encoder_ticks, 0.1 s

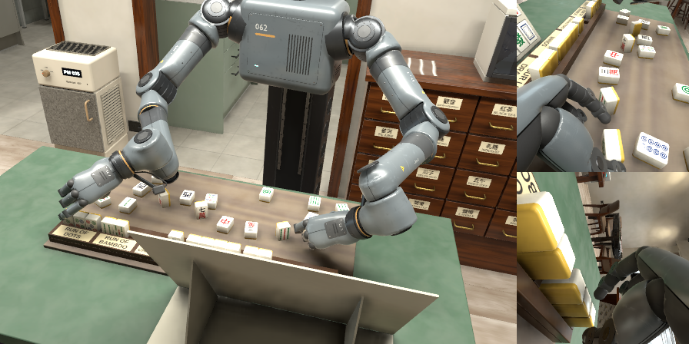R joints 44 29 -48 71 -14 -79 39, 723 -270 72, 12 -73 -67, 98 -3 20, 21, tips 17 20 123, 26 71 124, 6 44 67, -13 42 60. L joints 36 49 -25 76 104 -91 -20, 536 237 43, -61 -29 -74, -56 81 15, 30, tips 17 -14 124, 26 -77 125, 6 -44 67, -13 -41 60. Torso joints 612. Base. Camera 1302 377 675, -79 -29 -53, -37 93 5
2547,2378,1497,2854,1884,1148,2492,21,17,20,123,26,71,124,6,44,67,-13,42,60,2456,2601,1765,2909,3227,1010,1821,30,17,-14,124,26,-77,125,6,-44,67,-13,-41,60,612,0,0,2048

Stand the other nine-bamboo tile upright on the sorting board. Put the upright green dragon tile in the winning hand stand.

2552,2377,1507,2865,1889,1128,2486,25,17,17,123,26,75,124,6,44,73,-13,41,64,2394,2656,1792,3054,3183,1097,1862,30,16,-14,124,27,-78,125,6,-44,73,-13,-40,65,612,0,0,2048
